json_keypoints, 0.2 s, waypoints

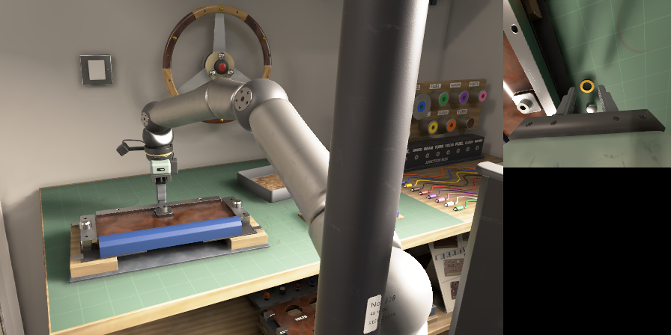R 717 107 888, 0 0 -100, 98 -20 0, 43. Base. Camera -287 352 1333, 84 -43 -32, -44 -90 2
{"arm": {"points": [717.2, 106.5, 1008.5, 686.5, 112.9, 888.5, 747.9, 100.6, 888.5]}, "base": [0.0, 0.0, 0.000]}

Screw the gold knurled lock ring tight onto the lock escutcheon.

{"arm": {"points": [717.2, 106.5, 1002.5, 685.9, 108.6, 882.5, 748.5, 104.9, 882.5]}, "base": [0.0, -0.5, 0.000]}
